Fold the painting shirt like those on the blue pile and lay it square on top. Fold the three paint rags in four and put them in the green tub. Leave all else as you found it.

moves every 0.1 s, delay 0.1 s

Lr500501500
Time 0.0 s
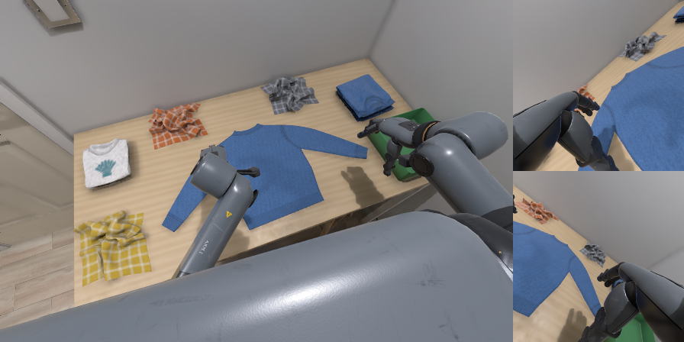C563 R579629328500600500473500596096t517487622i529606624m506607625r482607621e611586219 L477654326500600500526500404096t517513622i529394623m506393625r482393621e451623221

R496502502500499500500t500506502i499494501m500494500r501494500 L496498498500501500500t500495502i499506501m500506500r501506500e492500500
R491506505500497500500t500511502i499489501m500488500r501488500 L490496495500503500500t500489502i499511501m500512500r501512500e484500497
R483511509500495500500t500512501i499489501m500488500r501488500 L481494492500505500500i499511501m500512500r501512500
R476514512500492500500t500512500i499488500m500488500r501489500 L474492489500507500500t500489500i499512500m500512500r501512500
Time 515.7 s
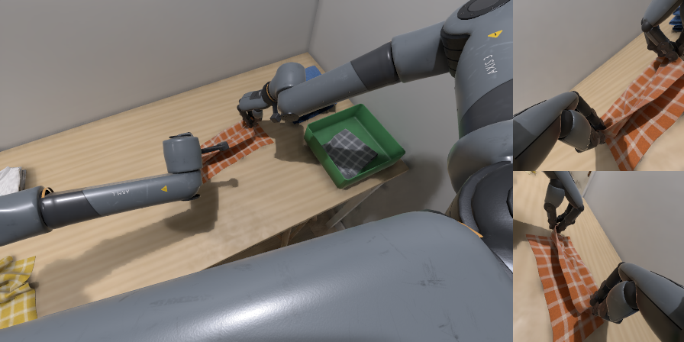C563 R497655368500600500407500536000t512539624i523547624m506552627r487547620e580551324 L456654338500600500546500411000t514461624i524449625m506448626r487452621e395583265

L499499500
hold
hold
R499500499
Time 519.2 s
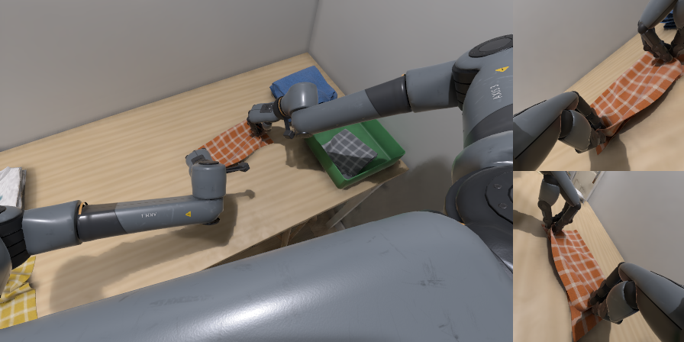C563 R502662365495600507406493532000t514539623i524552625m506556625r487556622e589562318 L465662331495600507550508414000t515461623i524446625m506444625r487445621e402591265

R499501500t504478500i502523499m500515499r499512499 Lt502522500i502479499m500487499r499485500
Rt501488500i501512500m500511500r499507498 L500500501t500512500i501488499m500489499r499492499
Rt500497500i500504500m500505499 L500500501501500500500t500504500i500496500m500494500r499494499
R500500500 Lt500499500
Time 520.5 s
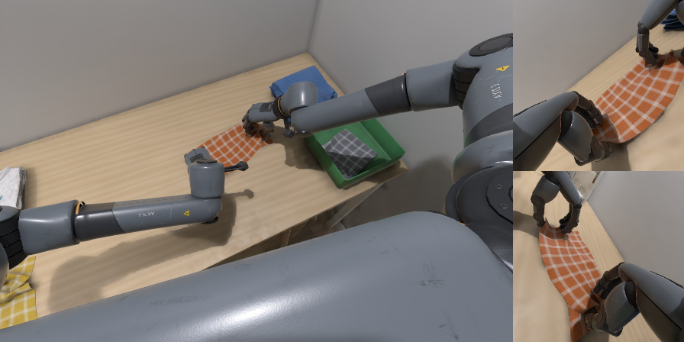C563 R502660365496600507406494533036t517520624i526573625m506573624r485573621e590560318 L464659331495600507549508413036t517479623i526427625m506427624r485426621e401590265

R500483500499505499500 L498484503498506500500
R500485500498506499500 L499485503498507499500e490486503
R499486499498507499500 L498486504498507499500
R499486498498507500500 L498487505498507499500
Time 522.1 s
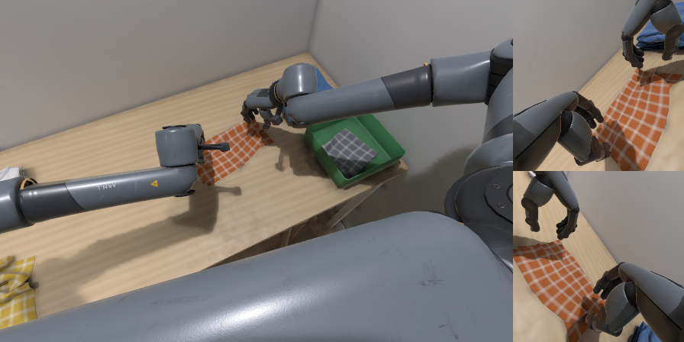C563 R502645362501600500417500555036t517520624i526573625m506573624r485573621e596557314 L462644337499600500523500403036t517479623i526427625m506427624r485426621e392577266

R501500496500505501500 L499499504500506500500m500499500
R501500495500506500500 L498499506500507500500
R501500494500508500500 L498499508500508500500
R501501494500509500500e503507496 L499499508500510499500
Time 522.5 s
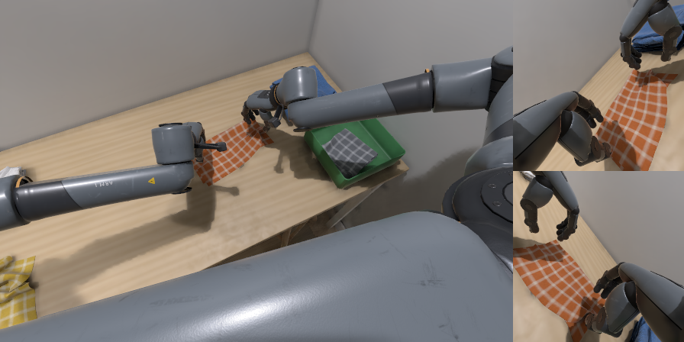C563 R502644360500600500421500562040t517519624i526575625m506575625r485575621e598560312 L461644340499600500514500401038t517480623i526426625m506426625r485426621e391575266

R501501493500510500500e502506497 L499499509500512499500
R499500493500511500500 L498499510500512500500
R500500492500512500500 L498499511500512500500e498489503
R499500492500512500500 L499499511501513500500e498488504
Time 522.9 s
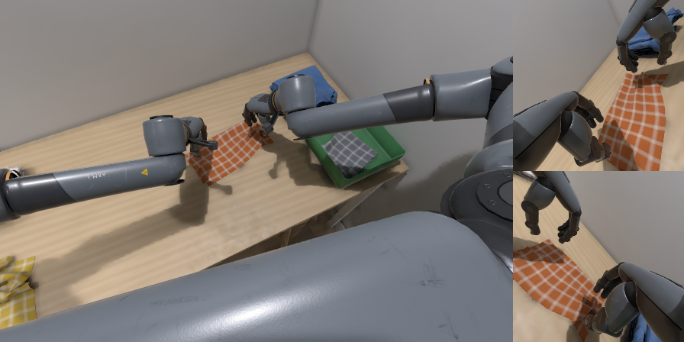C563 R502645358500600500431500572040t517519624i526575625m506575625r485575621e598562311 L461644343499600499499499400038t517480623i526426625m506426625r485426621e390572266

R499500493500512500500 L500500510500513500500
R499501492500512500500 L500500510500513499500
R498500493500512500500 L500499510500513499500
R498501493500512500500 L500499509500514500500
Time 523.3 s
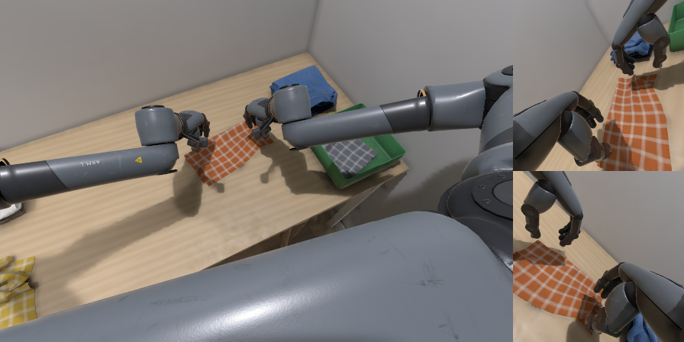C563 R502644355500600500445500584040t517519624i526575625m506575625r485575621e598566310 L461644348500600500479500402038t517480623i526426625m506426625r485426621e390567268

R497500494500512500500 L501500509500514500500
R497500495501512500500 L502500509500513499500
R497500496500513500500 L502500509500513499500
R496500496500513500500 L502500508500513500500
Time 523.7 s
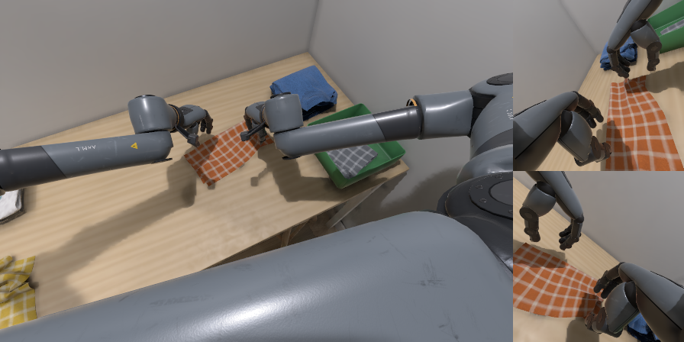C563 R501644352500600500461500592040t517519624i526575625m506575625r485575621e597571310 L461644352500600500460500408038t517480623i526426625m506426625r485426621e391563271

R495500497500512500500 L502499507500513500500
R495501497500512500500 L502500507500513500500
R495501498500512500500e488508504 L503501507500513500500e510481515
R495502498500512500500e487508504 L504501507500513500500
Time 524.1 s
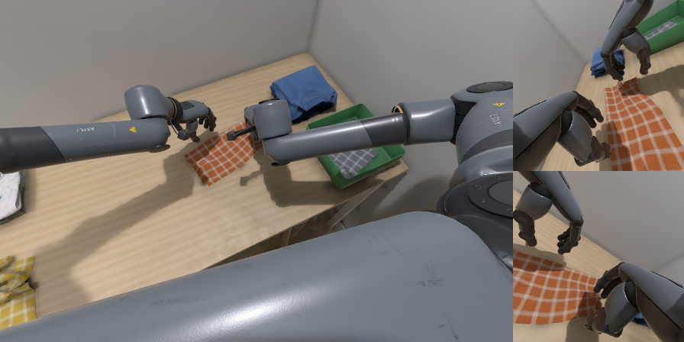C563 R499645351499600500482500598040t517519624i526575625m506575625r485575621e591576311 L462644355500600500441500420038t517480623i526426625m506426625r485426621e395556277

R494503498500512500500e486511503 L504502508501514500500
R493504497500512500500e485512503 L503504508501513500500
R493505497501513500500e484512503 L503504508500513500500
R493506497501513500500 L504505507500513500500
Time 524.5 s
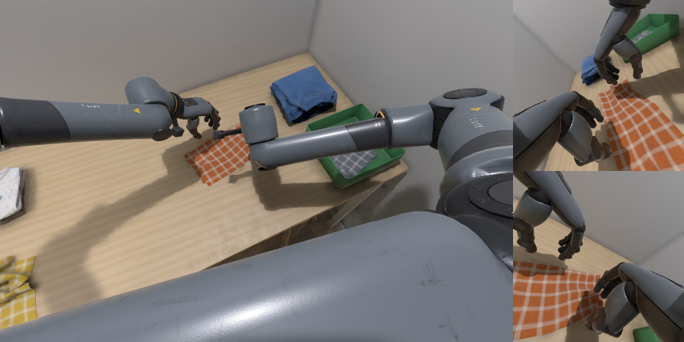C563 R497646350499600499498501600040t517519624i526575625m506575625r485575621e587580312 L464646358500600501427501431038t517480623i526426625m506426625r485426621e400549283

R492506497500512500500 L506506507500513500500
R491506497500512500500 L507508506500514500500
R491508497500512500500 L506508506500514500500
R491509497500512500500 L506508506500513500500
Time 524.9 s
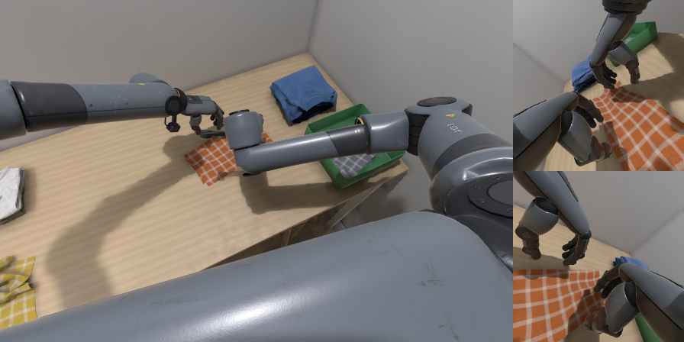C563 R494649349499600500517500599040t517519624i526575625m506575625r485575621e579586312 L466648362500600501415501447038t517480623i526426625m506426625r485426621e404554286

R491508497500512500500 L507508506500513500500
R491508497500512500500 L508508506501513500500
R491508497500511500500 L507508505501512500500
R492507497500509500500 L506508504500510500500
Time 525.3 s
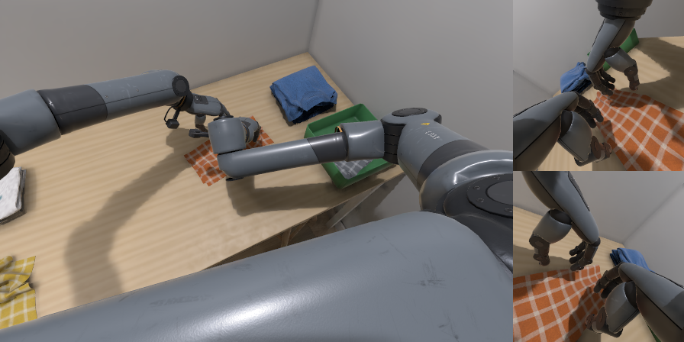C563 R489653347499600499537501593040t517519624i526575625m506575625r485575621e569593311 L470652364501600501406501467038t517480623i526426625m506426625r485426621e411566288

R493506497500508500500e486505499 L505507504500509500500
R494506498500507500500e488504500 L505506503500508500500
R495504499501506501500e491504499 L504504502500506500500
R497503499500504500500 L503503501500504500500
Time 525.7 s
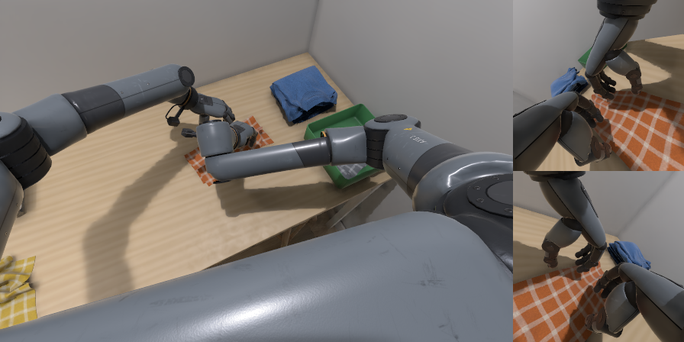C563 R486656346499600499547501588040t517519624i526575625m506575625r485575621e564595311 L472655366501600501402501480038t517480623i526426625m506426625r485426621e418570290

R498501499500502500500 L501501501
hold
L500500500
hold
